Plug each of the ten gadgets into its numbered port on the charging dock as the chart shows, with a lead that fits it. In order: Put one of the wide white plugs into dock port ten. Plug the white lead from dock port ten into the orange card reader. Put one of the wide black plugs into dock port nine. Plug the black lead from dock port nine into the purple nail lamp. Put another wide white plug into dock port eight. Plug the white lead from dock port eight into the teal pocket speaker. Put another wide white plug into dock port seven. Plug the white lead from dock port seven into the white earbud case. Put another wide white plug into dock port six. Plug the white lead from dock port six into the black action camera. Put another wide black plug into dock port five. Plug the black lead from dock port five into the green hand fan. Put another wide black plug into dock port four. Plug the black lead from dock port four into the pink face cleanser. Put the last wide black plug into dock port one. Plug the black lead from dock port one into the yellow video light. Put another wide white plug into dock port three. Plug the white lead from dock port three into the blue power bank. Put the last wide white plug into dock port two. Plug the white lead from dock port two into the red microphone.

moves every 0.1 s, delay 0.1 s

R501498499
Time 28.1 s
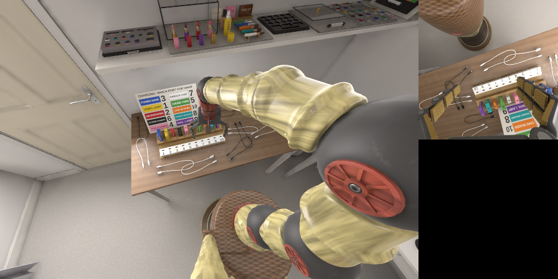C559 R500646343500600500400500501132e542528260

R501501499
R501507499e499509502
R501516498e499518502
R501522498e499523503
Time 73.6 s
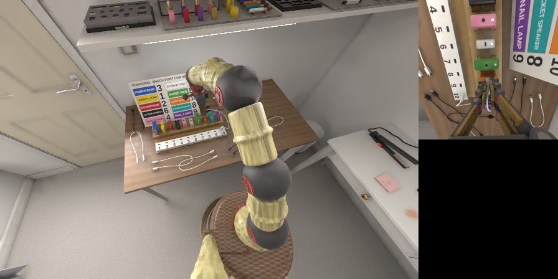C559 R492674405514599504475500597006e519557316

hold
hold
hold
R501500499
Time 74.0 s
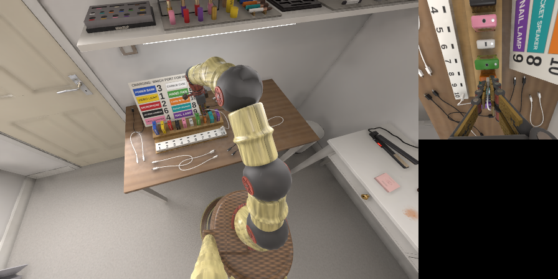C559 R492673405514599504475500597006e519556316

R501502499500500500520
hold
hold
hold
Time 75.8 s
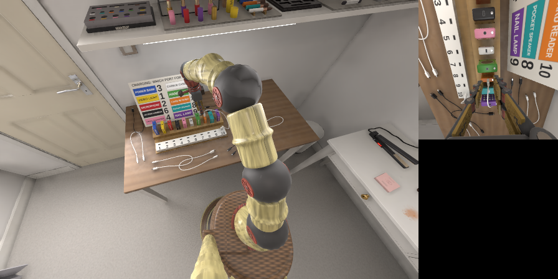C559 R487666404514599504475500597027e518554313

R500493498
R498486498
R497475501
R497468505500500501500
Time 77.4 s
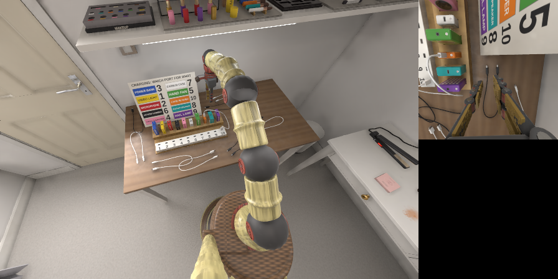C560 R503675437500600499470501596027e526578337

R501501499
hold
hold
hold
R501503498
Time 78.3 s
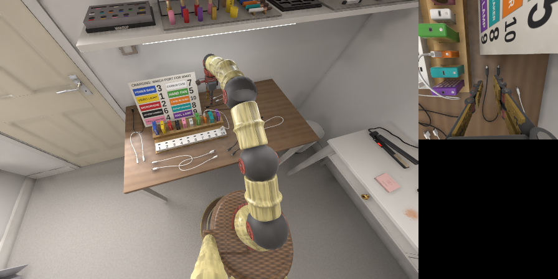C560 R503680437500600500470500595027e526579338

R501532497
R501529498
R501524498
R501517499
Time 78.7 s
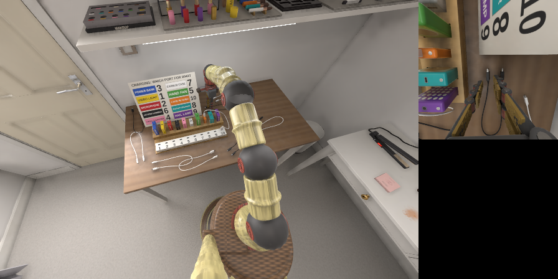C560 R503694436500600500468500595027e526585341

R501511499
R501505499
R501502499
hold
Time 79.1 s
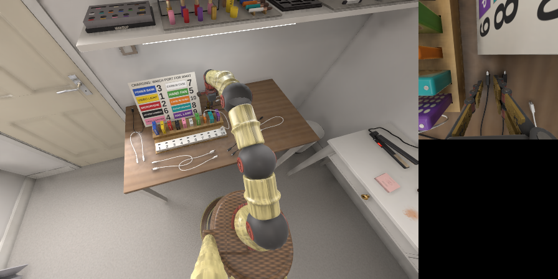C560 R503700436500600500468500595026e525588342

hold
R501499499
R501499499500500500474
hold
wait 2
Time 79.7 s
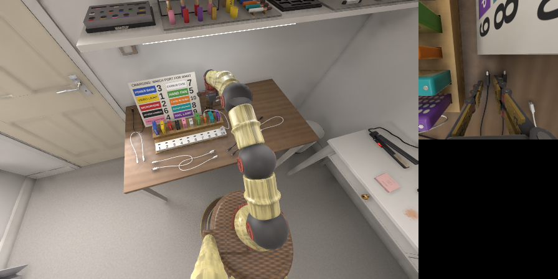C559 R503700436500600500468500595026e525588342

hold
R501498498
hold
hold
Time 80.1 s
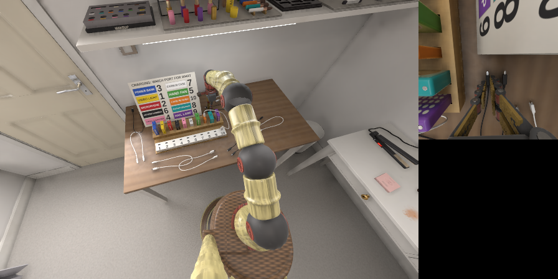C560 R503701436500600500468500595008e525588342

hold
R501498499
hold
R501494499
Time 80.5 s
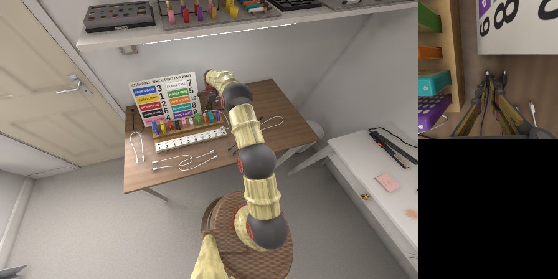C560 R503701436500600500468500595007e525588342

R502489499
R503478499501500501500
R504468499503500501500
R506459499507500502500
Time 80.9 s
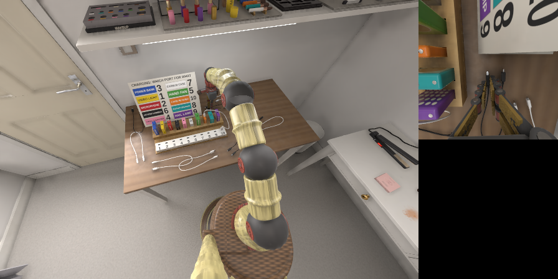C560 R504695436499600501468499595007e526585340

R507455499510500502500
R508454499514501503500
R508456500517501504500
R509457500518501504500
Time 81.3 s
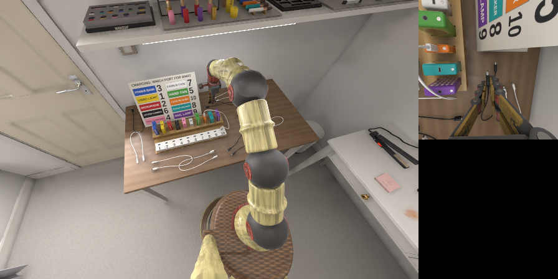C560 R506677437496598519469481593007e529569330

R510457500518501504500
R510455500518501504500
R511453499517501503500
R512451499517501503500
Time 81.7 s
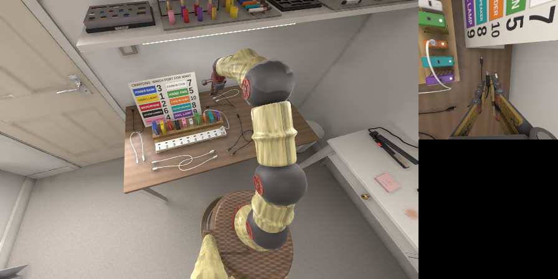C559 R510659437491589544472455585007e534553315

R513450499516501503500
R514450499516501502500
R514450499517501502500
R514452497517501502500
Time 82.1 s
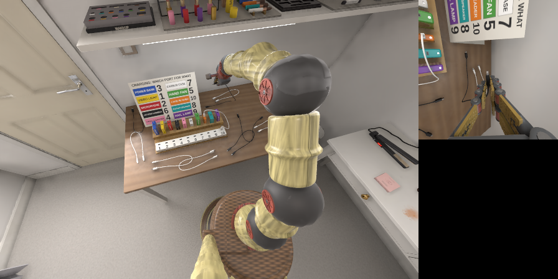C559 R515638437489576564476435572007e539542300

R515453497517502502500
R517452496517502501500
R519452494516501501500
R522452492513501500500
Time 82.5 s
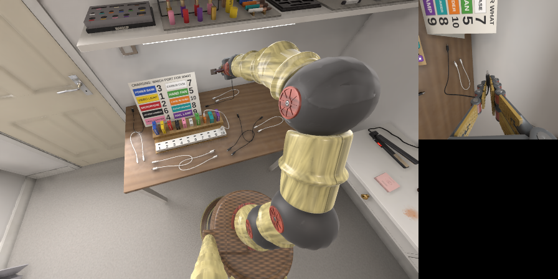C559 R522618436489557581479419554007e542536287

R526454490511502499500
R532459484507502497500
R537466477502503495500
R542476471497503495500
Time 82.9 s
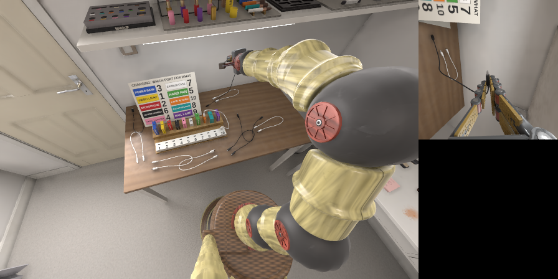C559 R532601431492545589477413543007e546531274

R544491466493503494500
R540507464489503495500
R534519465486503496500
R524530468484502497500
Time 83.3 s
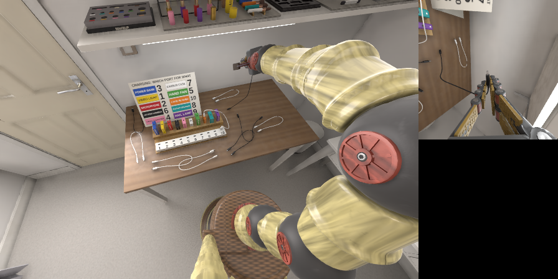C559 R548599417499555584473419553007e548528261

R515538472483502498500
R507541476482502498500
R502542479482503497500
R499542481483503496500
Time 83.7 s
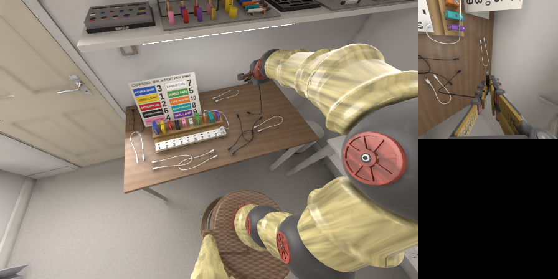C559 R553615407503573568472435571007e549528260

R497540483485504495500
R495538485486505493500
R494536486487505491500
R494536487488505490500
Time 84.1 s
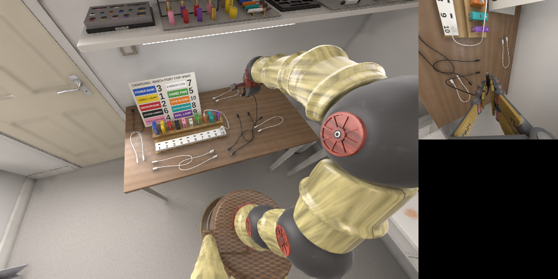C559 R551632400514585550473454585007e547529268

R495535488489505489500
R495535488489504488500
R494534489489504488500
R493535489490503488500
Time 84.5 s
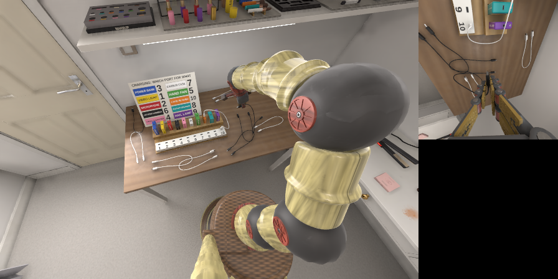C559 R549648395532589534473474593007e543534280

R492536489491502487500
R492539488492502486500
R491540488493501487500
R490544488495500488500
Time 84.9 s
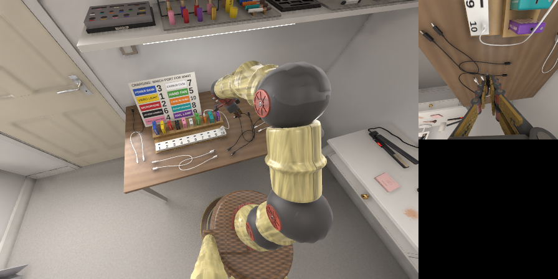C559 R545665391550584521473492596007e535541294

R489545488497500490500
R489543489499500493500
R489539491500500496500
R491531493
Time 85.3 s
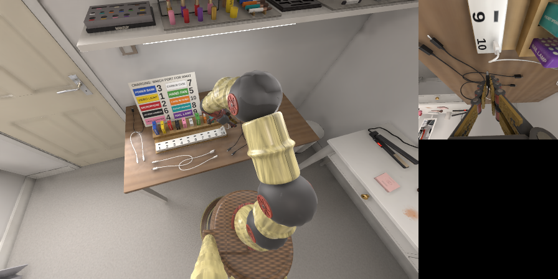C559 R540684386561577517473500596007e526553306

R494523494
R496513496
R498507497500500500500
R499502499
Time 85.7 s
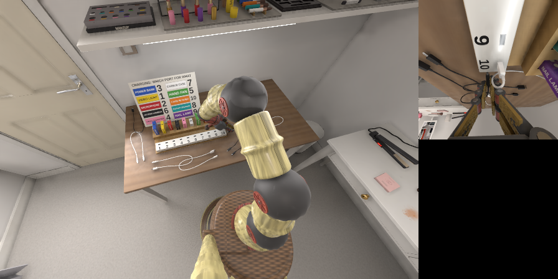C559 R537693385562577517473500596007e521559310

hold
R501499499
hold
hold
R499498499500500500509
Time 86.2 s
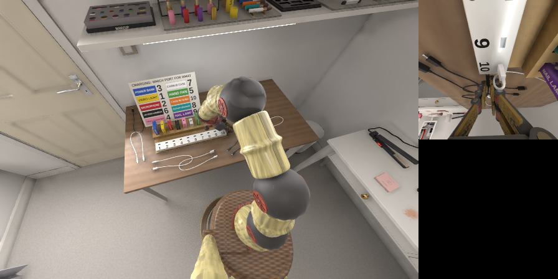C559 R537694385562577517473500596007e521560311

R497498498
R495499498
R494499497500500501500
R496498498498500506500
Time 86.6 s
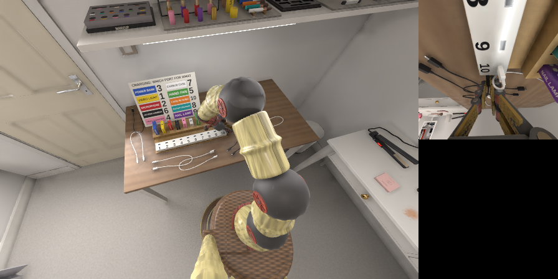C559 R536694384562577517473500596008e520560310

R498497498497500512500
R499497498496500516500
R499497498495500517500
R500497498494500518500
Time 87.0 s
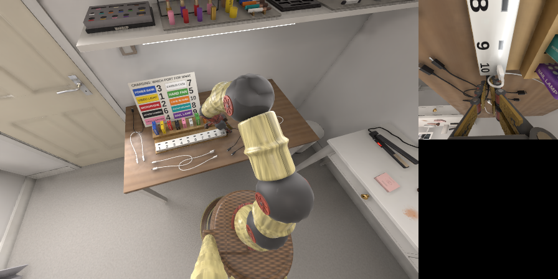C559 R534693384550585514473500596009e524556308

R500497499495500519500
R501498499495501518500
R500497499495501518500
R500497499495500518500
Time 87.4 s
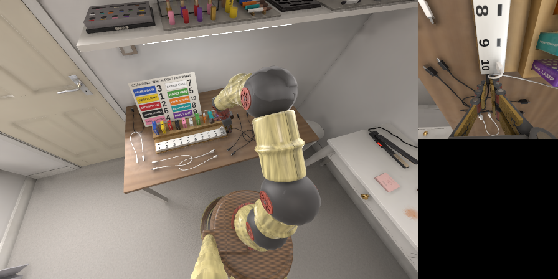C559 R535693384527596507473500596009e533551307

R501498499495500518500
R502498498495500518500
R501498498495500518500
R500497498495500519500
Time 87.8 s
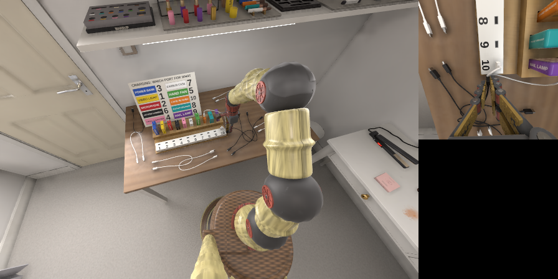C559 R535692384501600500473500596009e542550309

R500497499495500518500
R499497499496500515500
R499498498497500511500
R499499498498500507500
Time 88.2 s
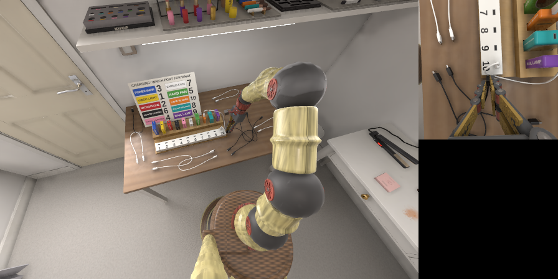C559 R535692384477597494473500596008e549552312

hold
hold
R500498499500500500490
hold
hold
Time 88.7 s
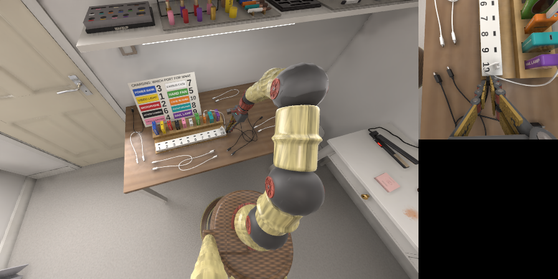C559 R535692384472596492473500596008e551553313

hold
hold
hold
hold
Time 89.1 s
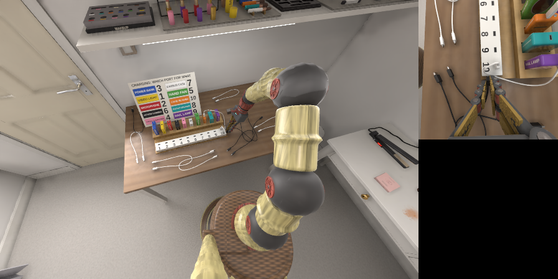C559 R535692384472596492473500596008e551553313

hold
hold
R503497499
R506495500
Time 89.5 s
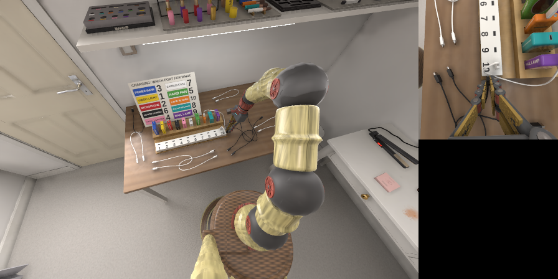C559 R535692384472596492473500596007e551553313

R508491501
R508488502
R507488501
R504490500
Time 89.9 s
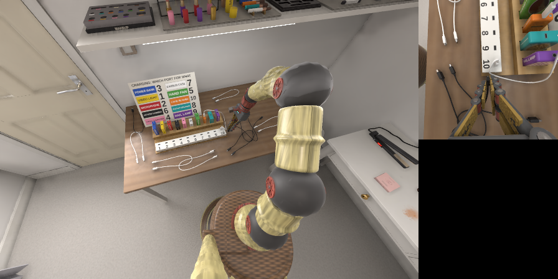C559 R538689385471596492473500596007e552552312

R502494500
hold
hold
R501491499
